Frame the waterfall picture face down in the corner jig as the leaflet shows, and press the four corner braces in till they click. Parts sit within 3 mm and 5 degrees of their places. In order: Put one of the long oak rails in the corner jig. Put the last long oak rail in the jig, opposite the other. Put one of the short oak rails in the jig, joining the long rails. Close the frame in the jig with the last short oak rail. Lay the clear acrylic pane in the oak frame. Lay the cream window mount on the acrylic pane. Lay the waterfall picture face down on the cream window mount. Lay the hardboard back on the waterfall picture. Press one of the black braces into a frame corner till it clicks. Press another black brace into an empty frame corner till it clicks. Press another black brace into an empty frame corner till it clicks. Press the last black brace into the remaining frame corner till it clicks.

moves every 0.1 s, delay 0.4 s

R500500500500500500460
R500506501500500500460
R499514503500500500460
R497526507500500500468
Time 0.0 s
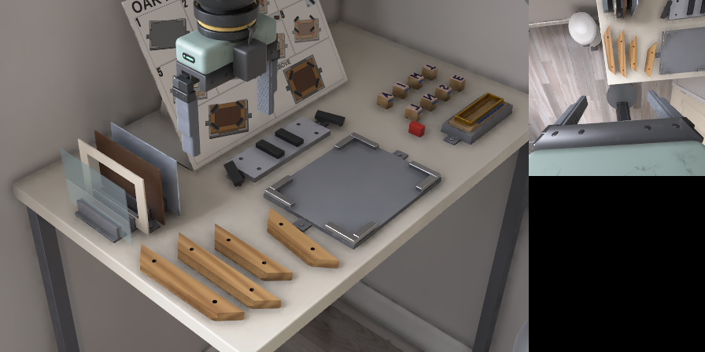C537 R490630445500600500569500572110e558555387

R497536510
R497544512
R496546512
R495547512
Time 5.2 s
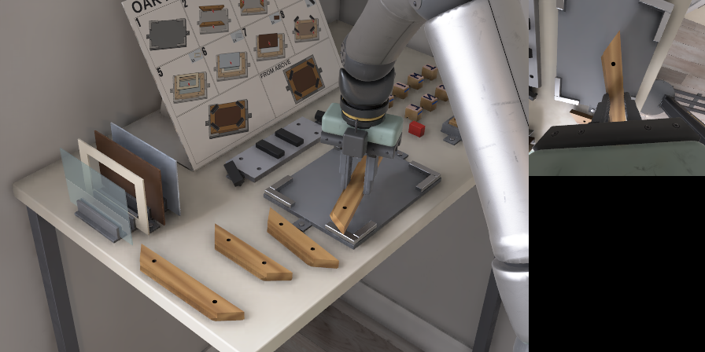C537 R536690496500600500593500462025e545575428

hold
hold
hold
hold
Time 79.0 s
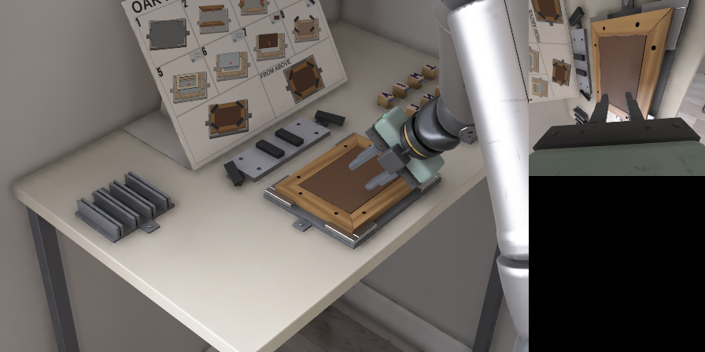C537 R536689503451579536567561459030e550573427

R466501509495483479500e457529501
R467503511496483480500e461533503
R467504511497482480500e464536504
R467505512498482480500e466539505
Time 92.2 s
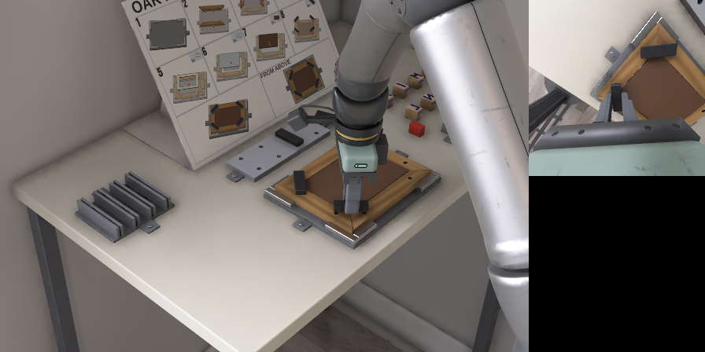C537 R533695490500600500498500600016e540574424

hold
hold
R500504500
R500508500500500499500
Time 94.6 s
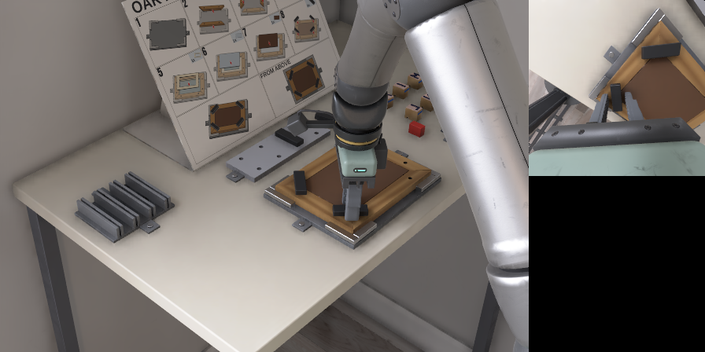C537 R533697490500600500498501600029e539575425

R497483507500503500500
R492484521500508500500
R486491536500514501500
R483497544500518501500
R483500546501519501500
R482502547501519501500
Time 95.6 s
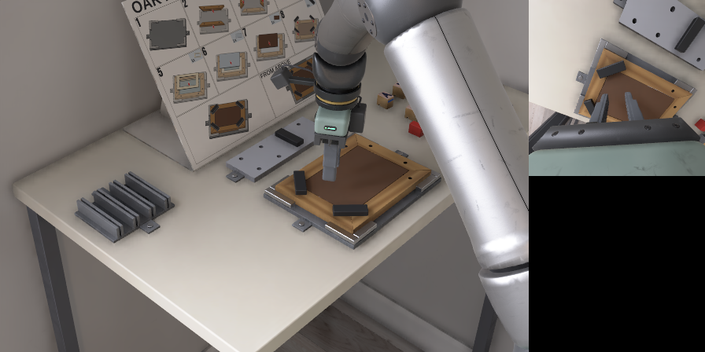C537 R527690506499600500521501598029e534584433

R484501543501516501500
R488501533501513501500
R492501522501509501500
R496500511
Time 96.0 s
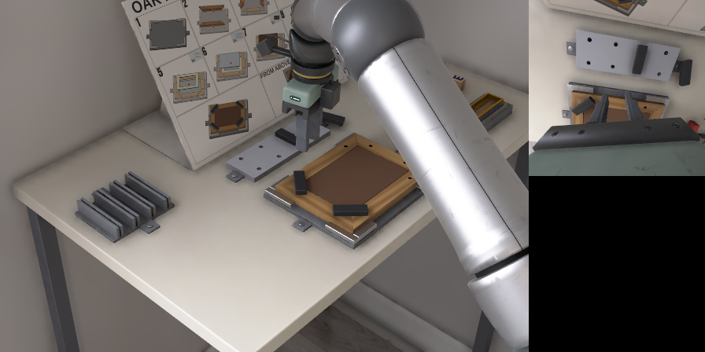C537 R517691530498600501552500585029e530602445

R498500504501501500500
hold
R500500500
hold
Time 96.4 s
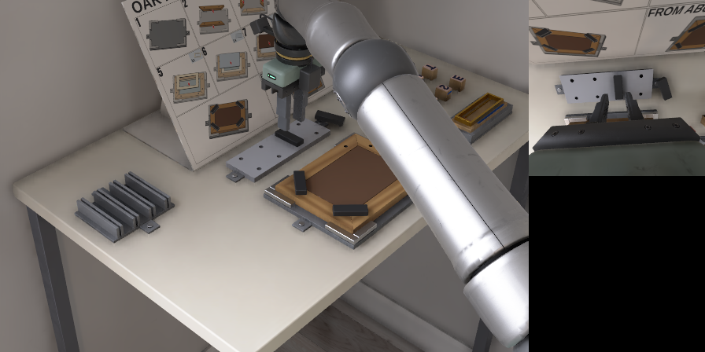C537 R511692544498600502568500573029e533621456

hold
R500509500
R501518500
R500521500
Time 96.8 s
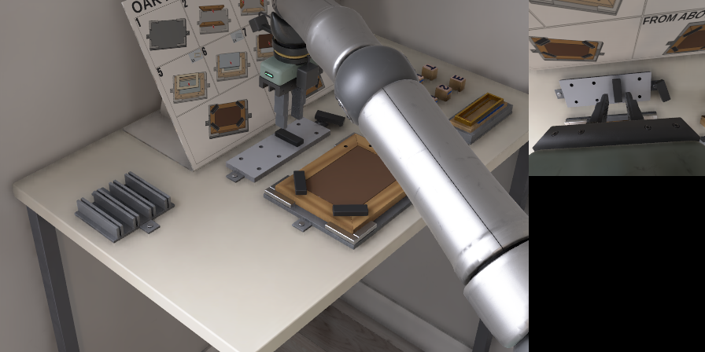C537 R511692545498600502569500573029e533622456

R500517500
R500510500
hold
hold
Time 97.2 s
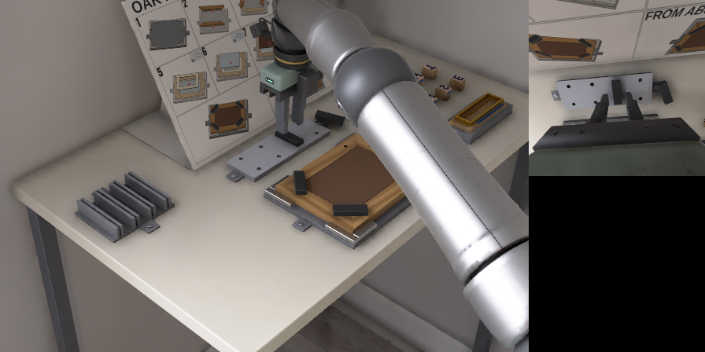C537 R511696545498600502569500573029e533623457

hold
R500500500500499500470
hold
hold
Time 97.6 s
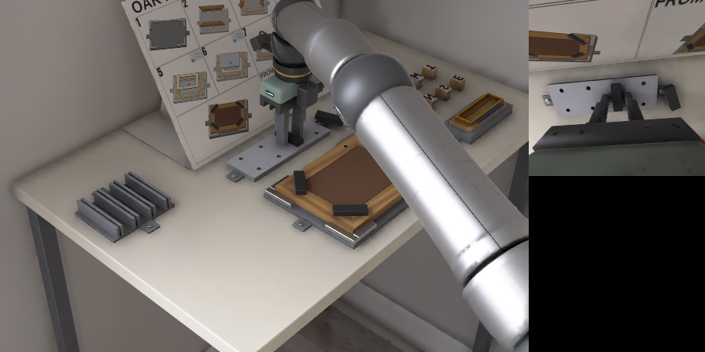C537 R511700545498600503569500573029e533625457

hold
hold
hold
R500495500
R500485500
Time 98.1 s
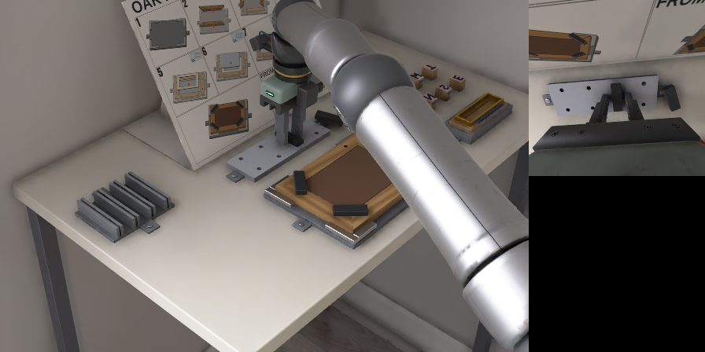C537 R511700545498600503568500573029e533625457

R508478496500504500500
R520476489500510500500
R532481481500515500500
R540491476500518500500e498459480
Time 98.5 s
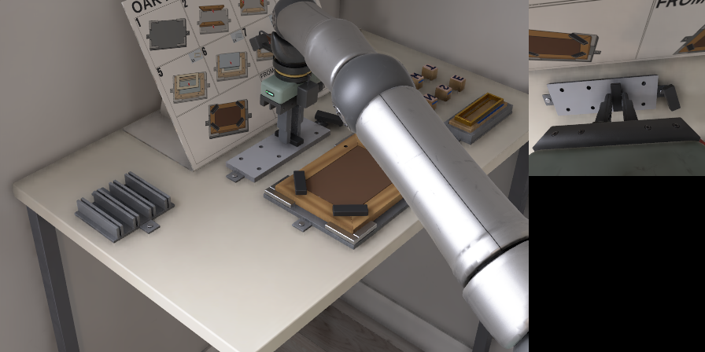C537 R511700545498600502568500573016e533625457

R544498474499520500500
R544500474499521500500
R545500474500521500500
R545500474500521499500
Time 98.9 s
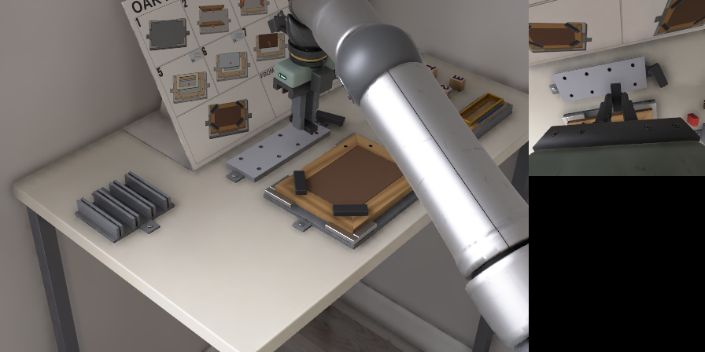C537 R519690541498600503577500563016e533611452

R544500474499521499500
R542501475499520500500e506484490
R534504480500515500500e504490494
R520509488500509500500
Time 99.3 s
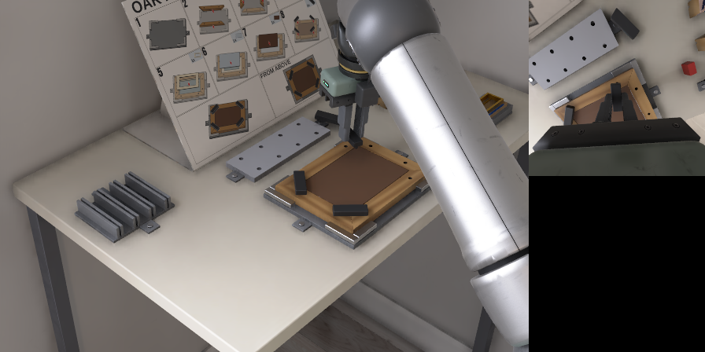C537 R539690529498600504593500536016e535596444

R509511495499505499500
hold
R500501500500500500500
hold
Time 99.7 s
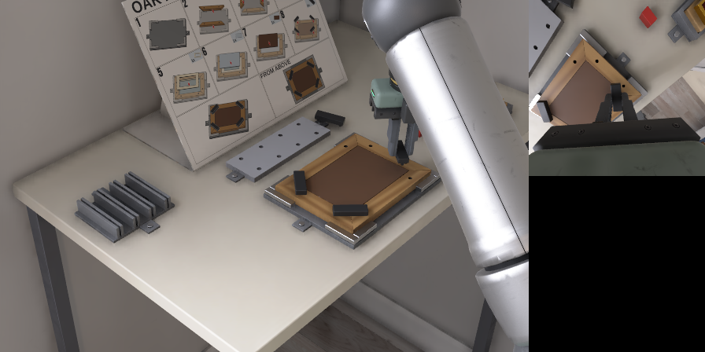C537 R557691519499600504600500508016e538589440

hold
hold
R500500500
hold
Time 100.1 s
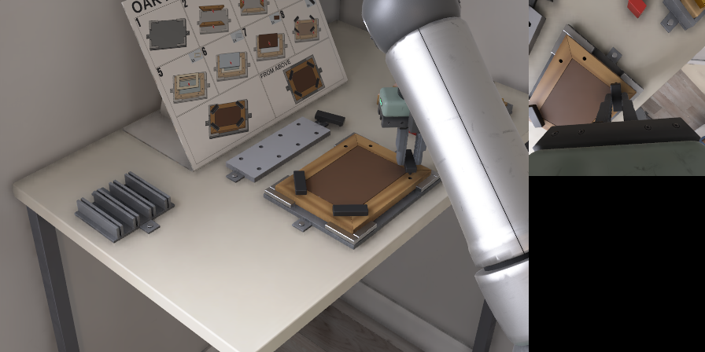C537 R559693518500600503600500503016e538590440

hold
R500503500500499500500
R500505500
R500505500
R500504500
R500503500
R500503500
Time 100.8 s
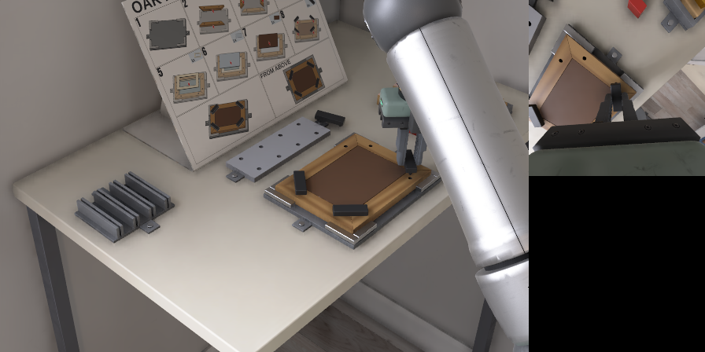C537 R559694518500600503600500504016e538590440

hold
hold
hold
R500504500
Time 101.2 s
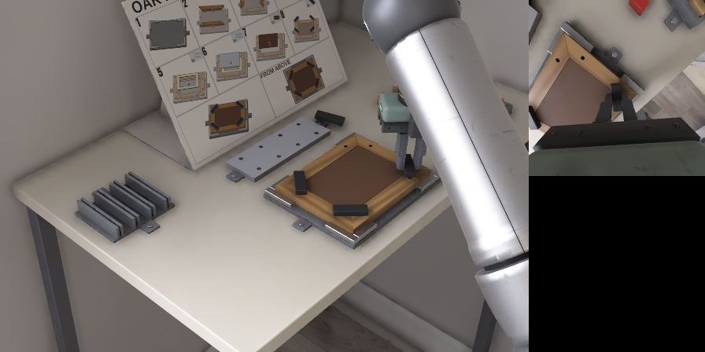C537 R559696518500600503600500504016e538591441

R501508500
R501511500
R501516500
R501518500500500499500
R501519500
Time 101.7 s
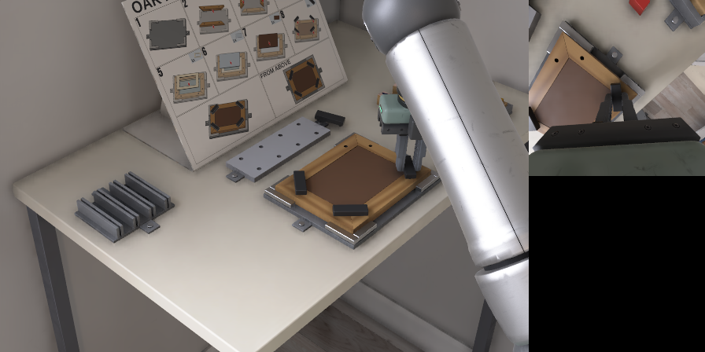C537 R559696518500600503600500504016e538591441

hold
R501518500
R501514500
R501509500
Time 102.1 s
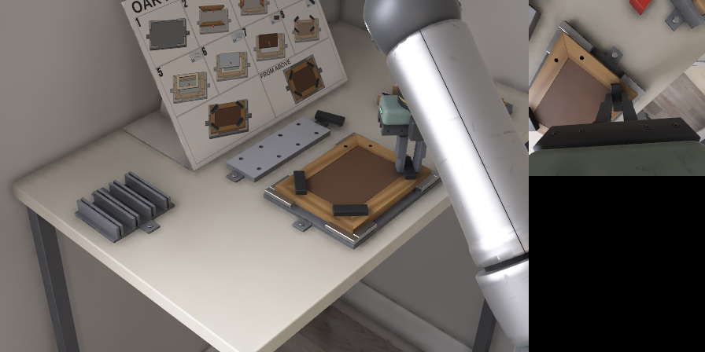C537 R559697518500600504600500505016e538591442

R501505500
R501501500
R501500500
hold
hold
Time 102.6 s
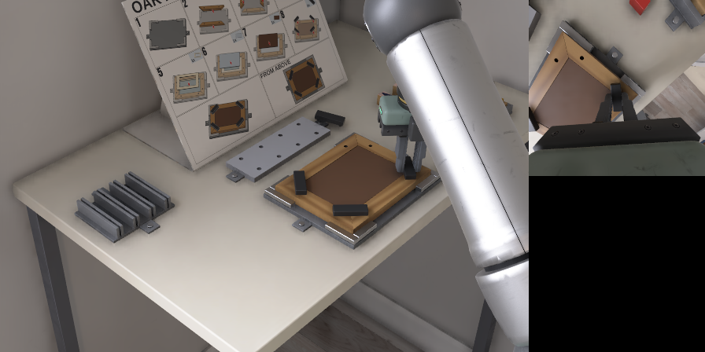C537 R559697518500600504600500505016e538591441

R501500500500500500513
hold
hold
hold
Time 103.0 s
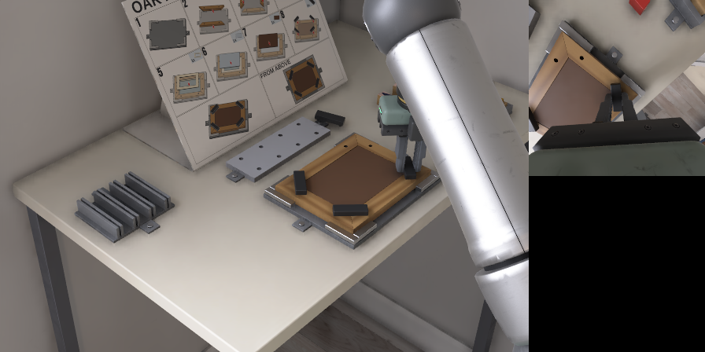C537 R559697518500600504600500504016e538591441

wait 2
R498491503500498500500
R494482508501494500500
R486484523505484502500
R477492538509473503500e509506510
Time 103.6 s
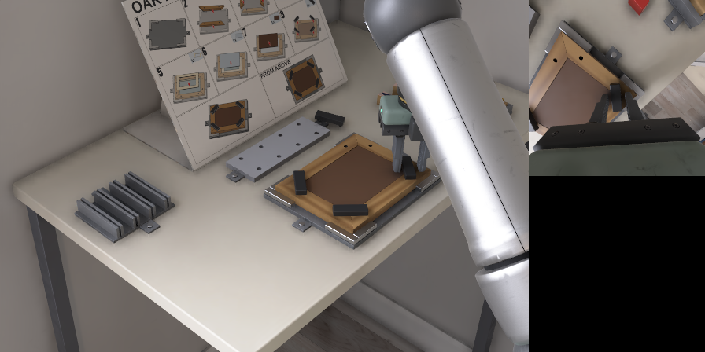C537 R560697518500600504600500504029e538591441

R472498546510467504500e512513516
R469500547510465505500e516518521
R469501547510465507500e520524525
R469502545509465508500
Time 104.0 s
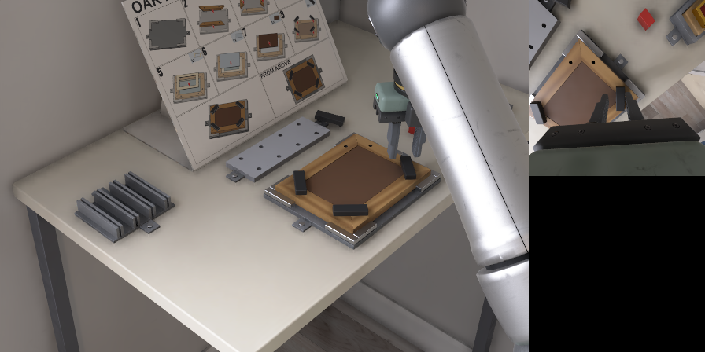C537 R556691523498600507599500517029e539590441

R470502544508467508500
R472501540507470508500
R478501531505476507500
R486501521504483505500
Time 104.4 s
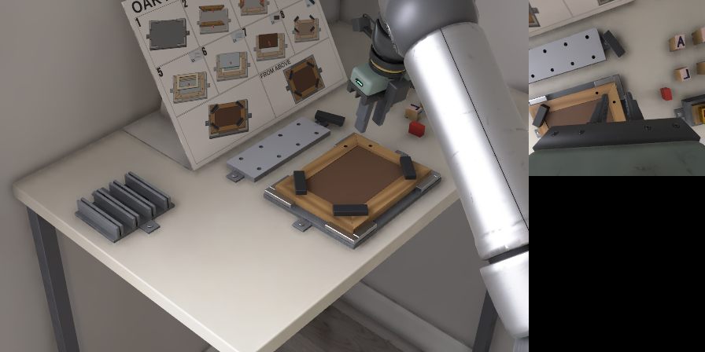C537 R543691543484597517577502564029e546598450

R493500510502491503500
hold
R499500500
hold
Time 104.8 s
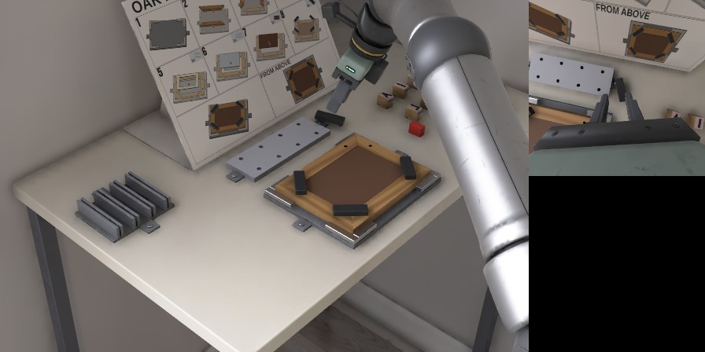C537 R531691560466593515541501591029e555618462

hold
hold
R500510500500499501500
R500519500
